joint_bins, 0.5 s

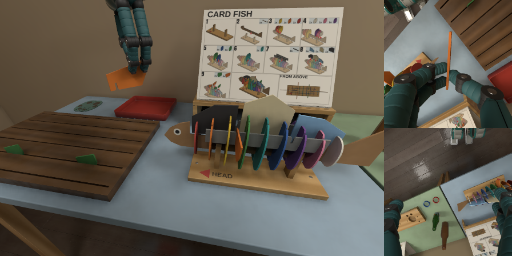R joints -18 147 61 98 -37 97 139, 316 -196 485, 0 0 -100, 0 100 0, 126, tips 0 -75 146, 12 74 147, -12 74 147. L joints 78 85 -64 112 -78 87 114, 403 309 228, -1 -6 -100, 37 93 -6, 0, tips 0 8 145, 12 -7 146, -12 -7 146. Torso joints 487. Base. Head 32 32. Camera 184 47 283, 72 44 -53, 52 -85 0

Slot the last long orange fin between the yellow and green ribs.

128 128 128 128 128 128 128 255 128 128 128 128 128 128 128 128 128 149 69 121 89 112 134 219 1 128 128 128 128 128 128 128 128 128 128 128 128 128 128 128
